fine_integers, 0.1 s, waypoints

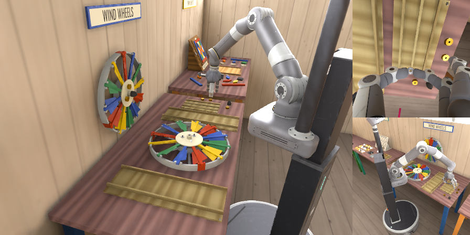R 639 -216 898, 1 0 -100, 55 -83 1, 9, tips 0 -19 158, 30 100 174, 0 14 160, -30 101 174. Base. Camera -291 1059 1520, 63 -63 -46, -70 -71 2
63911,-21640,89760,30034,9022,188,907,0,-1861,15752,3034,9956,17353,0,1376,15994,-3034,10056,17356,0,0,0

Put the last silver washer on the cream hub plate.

60493,-15267,91431,28937,12316,220,0,0,-1588,15627,3034,9963,17345,0,1040,15749,-3034,10009,17381,-54,0,1
